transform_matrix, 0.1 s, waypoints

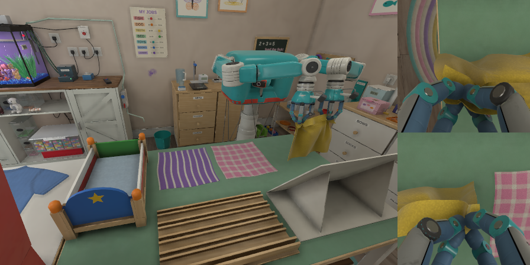R 539 -92 218, 20 -1 -98, -70 -70 -14, 3, tips 0 -6 124, 10 0 123, 0 10 123, -7 0 123. L 539 59 218, 21 0 -98, 68 -72 15, 0, tips 0 6 121, 8 0 121, 0 -7 124, -9 0 123. Base. Camera 1100 -691 546, -84 23 -50, 25 97 3
right matrix: 0.684 -0.701 0.204 0.539 -0.715 -0.699 -0.006 -0.092 0.147 -0.142 -0.979 0.218; gripper: 0.003; thumb: 0.000 -0.006 0.124; index: 0.010 0.000 0.123; middle: 0.000 0.010 0.123; ring: -0.007 0.000 0.123
left matrix: 0.702 0.681 0.212 0.539 0.697 -0.717 -0.002 0.059 0.150 0.149 -0.977 0.218; gripper: 0.000; thumb: 0.000 0.006 0.121; index: 0.008 0.000 0.121; middle: 0.000 -0.007 0.124; ring: -0.009 0.000 0.123
base: 0.000 0.000 0.000

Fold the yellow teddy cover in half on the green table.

right matrix: 0.683 -0.707 0.183 0.528 -0.718 -0.696 -0.010 -0.092 0.135 -0.125 -0.983 0.206; gripper: 0.000; thumb: 0.000 0.030 0.086; index: -0.035 0.000 0.067; middle: 0.000 -0.034 0.068; ring: 0.035 0.000 0.068
left matrix: 0.701 0.686 0.193 0.530 0.700 -0.714 -0.002 0.059 0.136 0.136 -0.981 0.208; thumb: 0.000 -0.025 0.090; index: -0.032 0.000 0.072; middle: 0.000 0.037 0.066; ring: 0.033 0.000 0.069
base: 0.000 0.000 -0.001
